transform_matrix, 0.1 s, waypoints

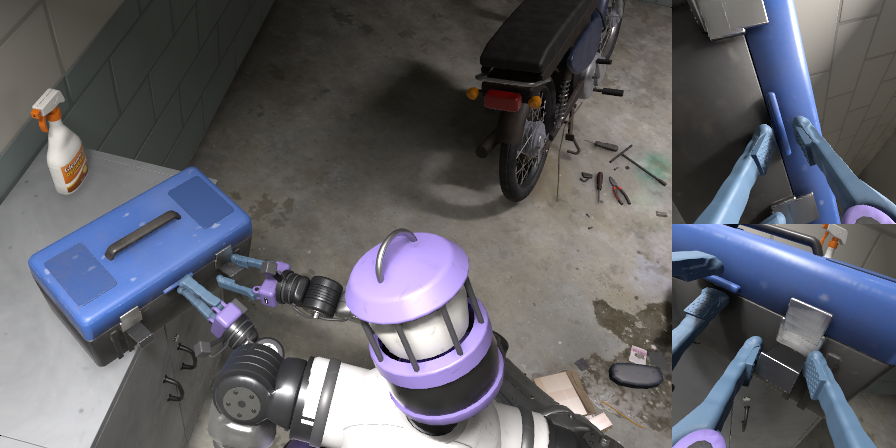R 377 404 95, 17 96 -20, 99 -17 0, 44. L 295 467 129, 38 89 24, -13 -21 97, 19. Camera -368 133 1242, 63 6 -77, 22 -97 10
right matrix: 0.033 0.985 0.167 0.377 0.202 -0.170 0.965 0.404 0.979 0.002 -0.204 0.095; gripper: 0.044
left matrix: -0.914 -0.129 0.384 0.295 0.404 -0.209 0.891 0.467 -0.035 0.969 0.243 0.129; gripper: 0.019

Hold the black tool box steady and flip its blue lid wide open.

right matrix: 0.033 0.987 0.159 0.376 0.204 -0.162 0.965 0.405 0.978 0.001 -0.206 0.095; gripper: 0.041
left matrix: -0.914 -0.125 0.387 0.298 0.405 -0.195 0.894 0.472 -0.036 0.973 0.228 0.144
